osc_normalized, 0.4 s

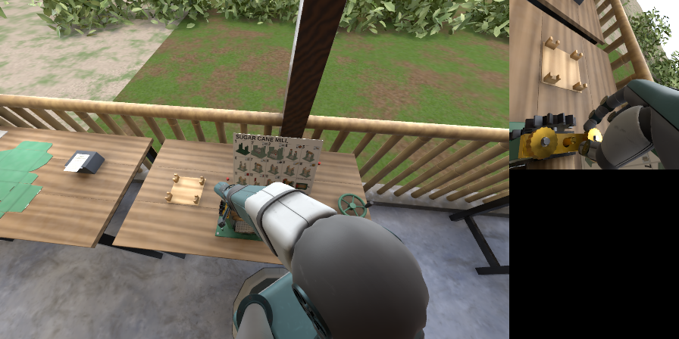R 24 534 967, 14 3 -99, -24 97 -1, 2, tips 13 34 123, 22 59 122, 6 44 64. Base. Head 60 57. Camera -28 232 1628, 27 47 -84, 86 -50 0

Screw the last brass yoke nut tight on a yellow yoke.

[-0.015, -0.015, -0.011, -0.015, 0.042, -0.050, 1.00, 0.000, 0.000, 0.000, 0.000, 0.000, 0.000, 0.000, 0.007, -0.005, 0.000, 0.000, 0.000, 0.000, 0.000]
